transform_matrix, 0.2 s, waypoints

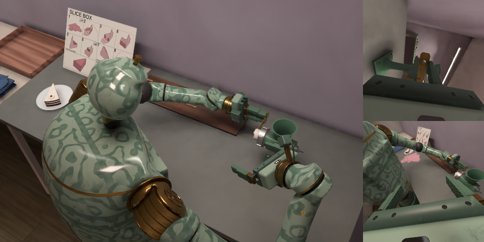R 344 -214 1245, -9 90 -43, 99 11 1, 110. L 603 60 1013, 47 -88 -1, -2 -2 100, 23. Base. Camera -89 -749 2119, 28 63 -72, 86 -49 -9
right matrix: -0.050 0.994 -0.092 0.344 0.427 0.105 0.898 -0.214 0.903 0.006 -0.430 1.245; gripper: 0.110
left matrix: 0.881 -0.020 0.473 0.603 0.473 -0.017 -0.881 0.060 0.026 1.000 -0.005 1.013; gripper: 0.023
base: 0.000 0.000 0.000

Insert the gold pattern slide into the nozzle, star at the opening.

right matrix: -0.051 0.994 -0.092 0.343 0.427 0.105 0.898 -0.214 0.903 0.006 -0.430 1.246
left matrix: 0.878 -0.027 0.477 0.600 0.477 -0.018 -0.879 0.057 0.032 0.999 -0.003 1.013; gripper: 0.000
